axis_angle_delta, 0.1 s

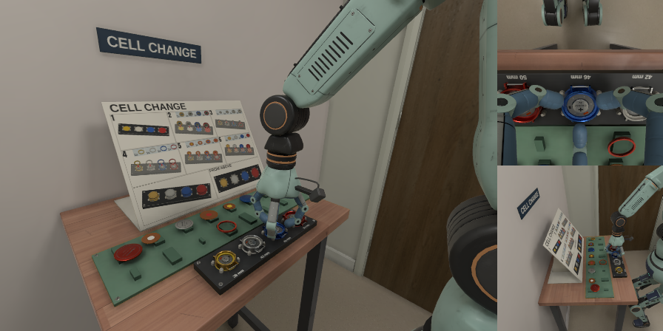R 295 36 886, 1 0 -100, 51 86 1, 42, tips 0 -30 132, 25 15 132, -25 14 132. Base. Camera 27 396 1179, 67 -67 -31, -70 -71 3

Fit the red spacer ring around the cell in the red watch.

position: 0.0 0.0 0.0; gripper: 4.7; thumb: 0.0 -0.2 -0.1; index: 0.2 0.1 0.0; middle: -0.2 0.1 0.0
base: 0.0 0.0 0.0
